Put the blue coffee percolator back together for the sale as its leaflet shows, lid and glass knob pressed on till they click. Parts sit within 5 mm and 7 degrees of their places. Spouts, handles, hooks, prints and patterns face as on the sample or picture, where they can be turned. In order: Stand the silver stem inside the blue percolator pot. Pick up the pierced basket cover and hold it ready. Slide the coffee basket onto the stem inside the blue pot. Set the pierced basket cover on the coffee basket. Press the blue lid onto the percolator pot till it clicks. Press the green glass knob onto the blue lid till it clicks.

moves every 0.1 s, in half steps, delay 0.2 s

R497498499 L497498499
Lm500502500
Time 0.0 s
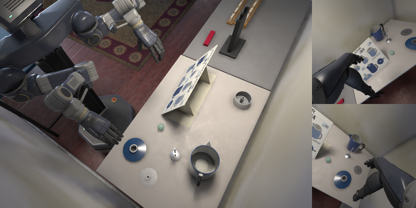C562 R432686322504600501586497449096t515488623i521606624m504606625r487607622l472604602e397679394 L473677412500600497423501564096t515512623i521394624m504394625r487393622l472396602e453667498

Li498500500m500519499r500511501l500502501
R496500500 Li496500500m500544485r500542494l502524507
Li495500500m502554462r502563467l506554496
Lm502540457r503550448l507560468
Li498500500m502517470l505537455
Ll501510465
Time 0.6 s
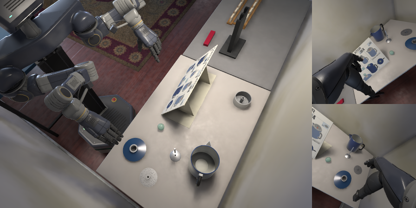C562 R432686322504600501586497449096t515488623i521606624m504606625r487607622l472604602e397679393 L473677412499600497423501564080t515512623i517394624m504440608r488439613l474425609e453667498

Lm500501494l500500486
Lm500500495r500499495l500499494
Rm500498500
Ri498500500m500481499r500489501l500498501 Lr500500498
Ri496500500m500456485r500458494l502476507 Lr500500499
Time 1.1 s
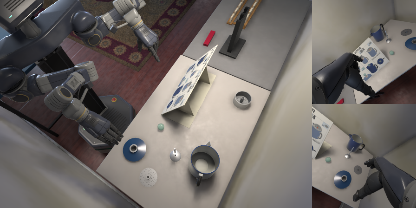C562 R432686322503600501586497449096t515488623i521606624m504606625r487607622l472604602e397679394 L473677412499600497423501564072t515512623i515395624m506457575r490460568l478461561e453667498

Ri495500500m502445462r502437467l506446496
Rm502460457r503450448l507440468
Ri498500500m502483470l505463455
Rr501497480l501490465
Rm500499494l500500486
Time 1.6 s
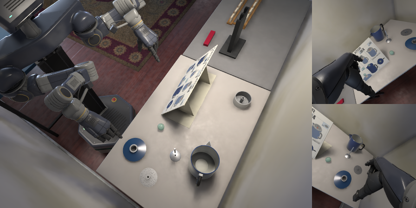C562 R432686322503600501586497449072t515488623i516604624m506545585r490540580l478541586e397679394 L473677412499600497423501564072t515512623i515394624m506457574r490460566l479461560e453667498

Rm500500495r500501495l500501494
R497496499 L496496500
R497486499r500500498e500488500 L496486500e500488500
R497474499r500500499e500474500 L497474499e500476500
R496464502e500466500 L497462499e502466499
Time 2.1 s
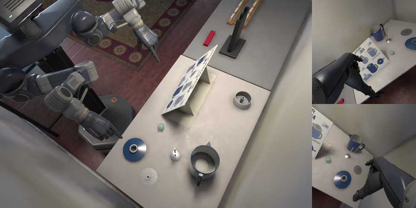C562 R432685322503600501586497449072t515488623i515605624m506543575r490540567l478539560e397678393 L473677412499600497423501564072t515512623i515394624m506457574r490460566l479461560e453667498

R496454502e501460497 L496454500e502460499
R497448499e501454497 L496448500e501454497
R497460499e501462497 L496460500e502464499
R496462500e500464500 L498462501e502464499
R497456499e500458500 L498456501e502458499
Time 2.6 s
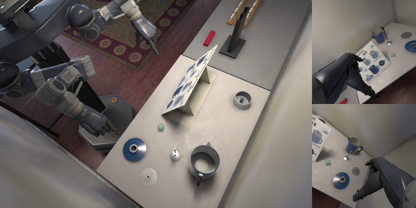C562 R432673322504600501586497449072t515488623i515606624m506543574r490540566l479539560e398668393 L473665412500600497423501564072t515512623i515394624m506457574r490460566l479461560e453656497

R497456499e500456500 L497454499e500456500
R496462500e500462500 L496460500e500462500
R496462500e500464500 L496462500e502464499
R497458499e500460500 L497458499e502462499
R497456499e501458497 L497456499e502458499
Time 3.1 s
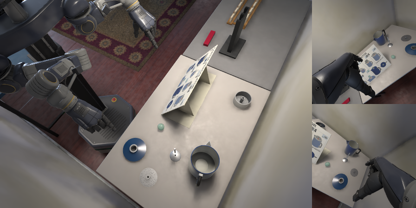C562 R432664322504600501586497449072t515488623i515606624m506543574r490540566l479539560e398657393 L473655412499600497423501564072t515512623i515394624m506457574r490460566l479461560e453645497

R496456500e500458500 L497456499e500458500
R496462500e500464500 L496462500e500464500
R497464499e500466500 L496464500e500466500
R497466499e500466500 L497464499e500466500
R497468499e500468500 L497466499e502470499
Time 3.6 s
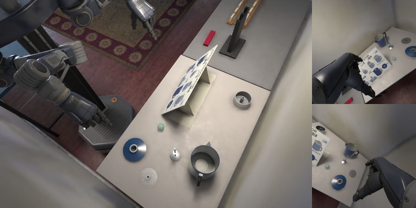C562 R432651322503600501586497449072t515488623i515606624m506543574r490540566l479539560e398646393 L473643412499600497423501564072t515512623i515394624m506457574r490460566l479461560e453634497

R496468502e500470500 L496468500e502470499
R496472500e499472503 L496472500e499470503
R496484500e499482503 L496484502e499482503
hold
L497498499
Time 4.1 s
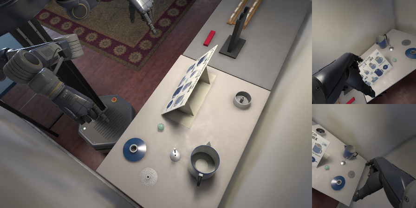C562 R432643322504600501586497449072t515488623i515606624m506543574r490540566l479539560e397637393 L473635412499600497423501564072t515512623i515394624m506457574r490460566l479461560e453625497

hold
hold
hold
B501502499
B506508497
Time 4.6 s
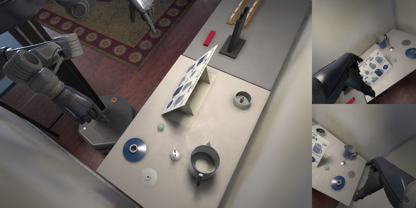C562 R432643322503600501586497449072t515488623i515606624m506543574r490540566l479539560e397636394 L473635412499600497423501564072t515512623i515394624m506457574r490460566l479461560e453624498

B514517493
B521526489
B527533485
B533540483
B537545481
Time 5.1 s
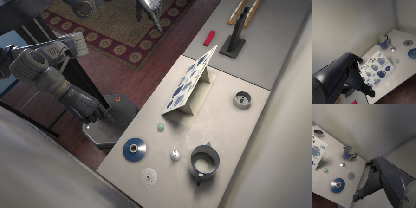C562 R439643321504600501584497446072t515488623i515606624m506543574r490540566l479539560e405636394 L482634410500600497425502566072t515512623i515394624m506457574r490460566l479461560e463624497

B539548480
B540548479
B540547479
B538545480
B534542482
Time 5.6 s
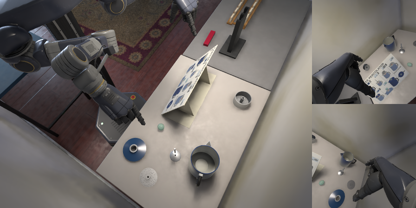C562 R463643320503600500580498441072t515488623i515606624m506543574r490540566l479539560e435636394 L512635406499600497430501571072t515512623i515394624m506457574r490460566l479461560e500624493

B529536484
B523529487
B517521491
B510512495
hold
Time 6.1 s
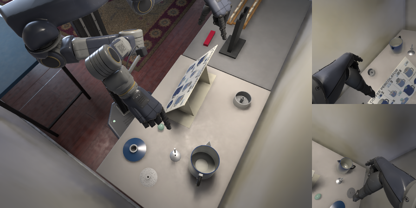C562 R485643316503600500576498435072t515488623i515606624m506543574r490540566l479539560e460636393 L540635398499600497435501576072t515512623i515394624m506457574r490460566l479461560e532624486

hold
hold
hold
hold
hold
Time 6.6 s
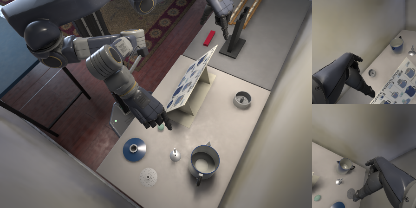C562 R484643316504600500576497435072t515488623i515606624m506543574r490540566l479539560e464636392 L540634398499600497435502576072t515512623i515394624m506457574r490460566l479461560e536624485

hold
hold
hold
R499514498504502495500t500506502i500494502 L496498501
R508536494508504491500t500512501i500489501
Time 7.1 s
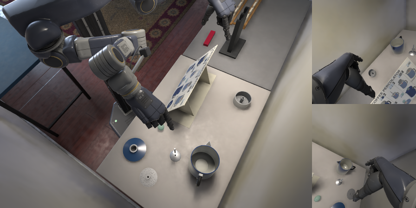C562 R486643316504600500576497435072t515488623i515606624m506543574r490540566l479539560e464636392 L542634398499600497435501576072t515512623i515394624m506457574r490460566l479461560e537624485

R513564487513508487500i500488501
R516584485518510484500t500511500i500489500
R518594484518512481500t500511500i500488500e494532502
R519596483518512481500t500512500i500488500e494530502
R525598486518510481500t500512500i500489500e493536498
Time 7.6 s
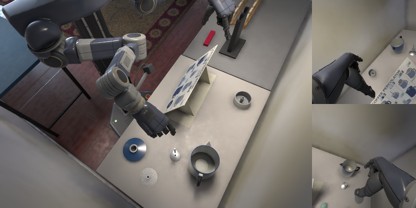C562 R490659313515598511571497430049t515502624i515590626m506543574r490540566l479539560e463642392 L542635398499600497435501576072t515512623i515394624m506457574r490460566l479461560e536624485

R525598486518510481500t500510500i500488500e492538493
R520600490515510483500t500510500i500488500e491536495
R512602493511506489500t500509500i500495500e489540499
R505602496507504492500t500501500e486544498
R499600498505504494500t500506499i500490498m500500499r500500499l500500499e484544499
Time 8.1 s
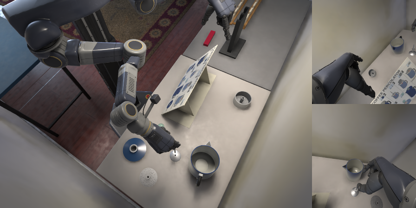C562 R497687310532591525564499423022t515519625i516571626m506543574r490540566l479539560e461651391 L542634398499600497435501576072t515512623i515394624m506457574r490460566l479461560e536624485

R497596500505504494500t500502500i500497500m500501500r499500500l501500500e483542498
R497588500505504494500t500508499i500493499r500500499e484538495
R496574501504504495500t501518495i502485495m500500497r500501498l500500498e485530494
R496558501503502498500t500501500i500502500m500500501r500500501l500500501
R497540500i499508502r500500501l500500501
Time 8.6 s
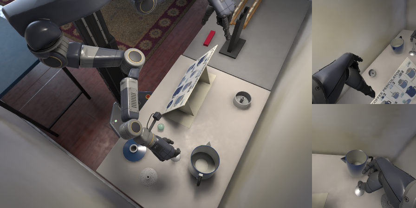C562 R498713310538588529561500421011t515527624i516564625m506544574r490540565l479539559e457663390 L542634398499600497435501576072t515512623i515394624m506457574r490460566l479461560e536624485

R497526500502502499500m500500502
R497512502t500496501
R498502501499500498500
Rt500499500
hold
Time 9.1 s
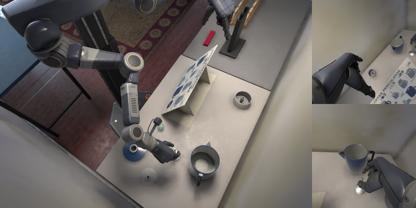C562 R498722310540587530560500420014t515526624i515568626m506544574r490540566l479539560e455667389 L542635398499600497435501576072t515512623i515394624m506457574r490460566l479461560e536624485

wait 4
R496498501
R493498500
hold
hold
hold
R497500500t500505500i500494500
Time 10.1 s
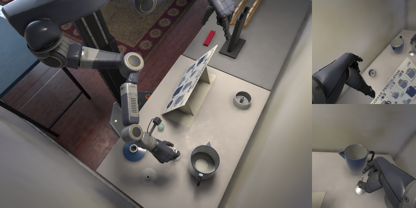C562 R498722310540587530560500420015t515526624i515568626m506544574r490540566l479539560e454667390 L542634398499600497435501576072t515512623i515394624m506457574r490460566l479461560e536624485

R496502501
R496502501i500494500
Rt500504500i501494500
Ri501494500
Rt500504500i501494500
Rt499504500i500494500
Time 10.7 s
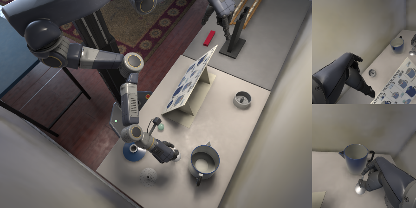C562 R498722310540587530560500420005t515532624i516559626m506544574r490540566l479539560e454668390 L542634398499600497435501576072t515512623i515394624m506457574r490460566l479461560e536624485

Rt499504500i500494499
Rt500504500i500497499
Rt501504499i501494498m500500499l500500499
Rt501506498i501492498m500500497r500500497l500500497
hold
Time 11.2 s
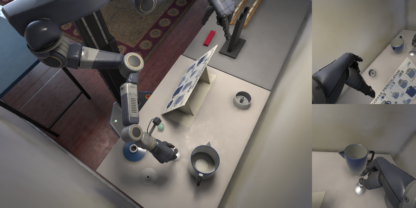C562 R498722310540587530560500420000t515535625i516554626m506544574r490540566l479539560e454668390 L542634398499600497435501576072t515512623i515394624m506457574r490460566l479461560e536624485

R497496500t500506498i501492497m500500497r500500497l501500497
R497480500m500500497r500500497l501501498
R497458500t501507498i501493498m500500497l501501498
R498432501e518468504
R498412501500502500500m500500497r500501498l500501498e522456506 L496498501
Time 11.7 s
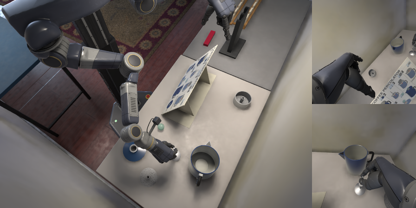C562 R497721310540587530560500420000t515535624i516553626m506544570r490540562l479540556e455667390 L542635398499600497435501576072t515512623i515394624m506457574r490460566l479461560e536624485

R498402501e520454503
R502400499500502500500e519452498
R510400493e520450493
R523406487502504499500
R547424476502504499500
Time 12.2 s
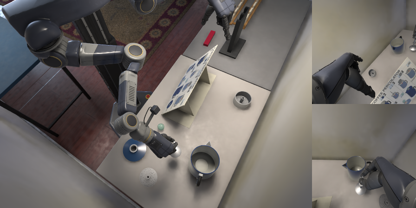C562 R498697310541587529559499419000t515535624i516552626m506544566r490541559l479541554e460656391 L542634398499600497435501576072t515512623i515394624m506457574r490460566l479461560e536624485

R568446468500504500500
R582470465500506500500
R586492467500508500500e505480464
R579522472
R565552480499506498500
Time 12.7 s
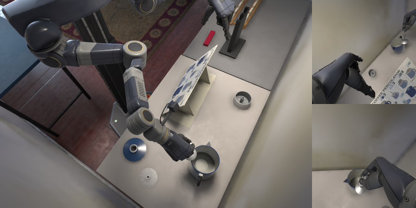C562 R516679302541587528555501416000t515535624i516552626m506544566r490541559l479541554e463646384 L542634398499600497435501576072t515512623i515394624m506457574r490460566l479461560e536624485

R541578488499506498500
R519594495499504498500
R504596499e487540493
R496588501499502498500
R494572502
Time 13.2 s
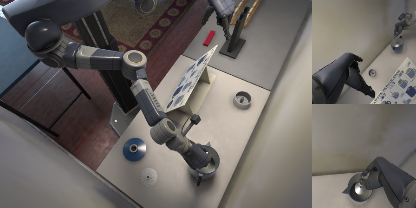C562 R530698297542587526552500414000t515535624i516552626m506544566r490541559l479541554e461651377 L542634398499600497435501576072t515512623i515394624m506457574r490460566l479461560e536624485

R496556501500502500500
R498538501
R497524502
R496512501
R497502500
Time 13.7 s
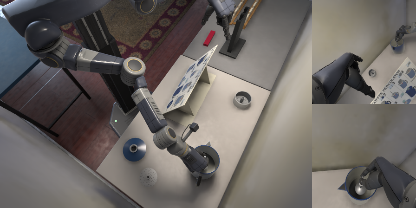C562 R530714298543587525551500414000t515535624i516552626m506544566r490541559l479541554e458659375 L542634398499600497435501576072t515512623i515394624m506457574r490460566l479461560e536624485

hold
hold
R502506499501500502500t502507498i501495498r500501499
R506516498501500504500
R503518498
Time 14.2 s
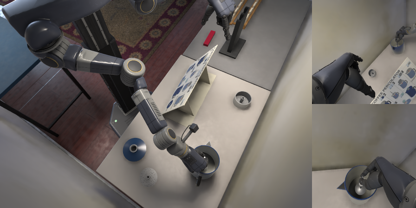C562 R529715297543587525551500414000t515535624i516552626m506544566r490541559l479541554e458660375 L542634398499600497435501576072t515512623i515394624m506457574r490460566l479461560e536624485

R500516500501502502500
R497514500
R497512502
R496506501
hold
